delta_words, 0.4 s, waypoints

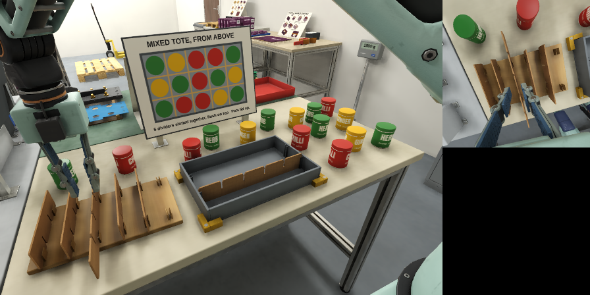R -297 321 387, 0 100 0, 92 0 38, 28. Base. Camera 436, -2 53 85, 100 4 0

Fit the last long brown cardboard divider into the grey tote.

R right 2 down 57 near 1 tipaway 0
